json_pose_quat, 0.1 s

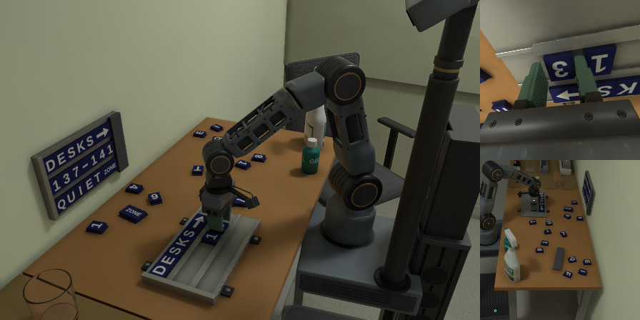R 392 188 39, 0 1 -100, 10 99 1, 38. Base. Camera 111 970 690, 24 -84 -49, -96 -27 0
{"arm": {"position": [0.392, 0.188, 0.039], "rotation": [0.000, -0.050, -0.999, -0.005], "gripper": 0.038}, "base": [0.000, 0.000, 0.000]}

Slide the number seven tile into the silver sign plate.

{"arm": {"position": [0.390, 0.166, 0.051], "rotation": [0.000, -0.029, -1.000, -0.005], "gripper": 0.048}}
